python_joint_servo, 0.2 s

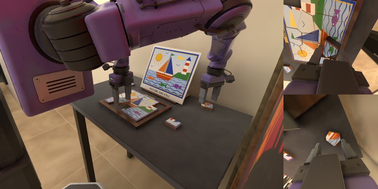R joints 109 35 39 69 -37 -73 -30, 604 -333 851, -1 0 -100, 93 -38 -1, 68. L joints 112 2 62 112 -60 -68 28, 318 -56 856, 1 1 -100, -100 4 -1, 55. Torso joints 731. Base. Camera -75 -531 1179, 66 60 -44, 68 -73 2
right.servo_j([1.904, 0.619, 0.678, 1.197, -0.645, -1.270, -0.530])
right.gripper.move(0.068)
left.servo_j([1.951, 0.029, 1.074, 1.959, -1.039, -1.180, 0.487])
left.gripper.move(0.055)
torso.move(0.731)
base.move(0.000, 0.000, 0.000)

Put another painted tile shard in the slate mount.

right.servo_j([1.861, 0.586, 0.698, 1.123, -0.632, -1.285, -0.589])
left.servo_j([1.945, -0.004, 1.074, 1.960, -1.053, -1.163, 0.516])
left.gripper.move(0.045)
